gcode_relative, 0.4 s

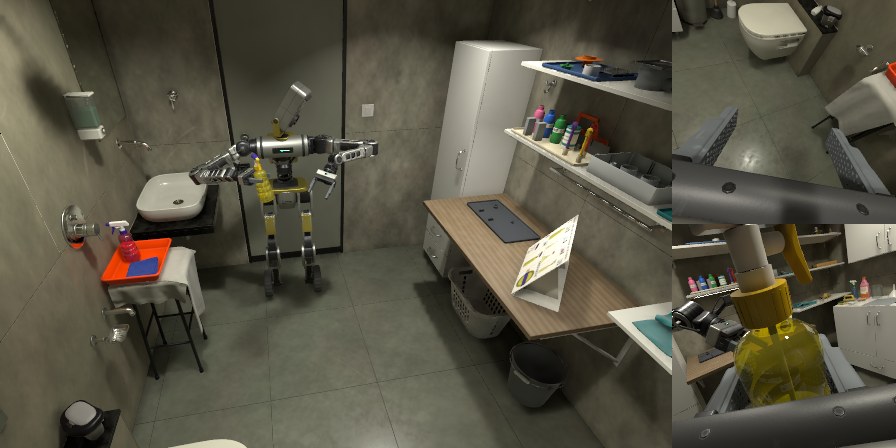R 411 -102 1179, 51 85 10, 86 -52 -1, 60. L 461 163 1096, 60 -51 -61, -57 -81 12, 90. Base. Camera 2146 4 2003, -83 12 -54, 15 99 0

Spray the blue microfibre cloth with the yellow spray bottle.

T1 G91 G1 X-0.3 Y-0.7 Z0.0 A0.0 B0.0 C0.0 S50.3
T2 G91 G1 X0.0 Y-1.4 Z0.2
M100 (base) 45.4 -3.3 -8.2
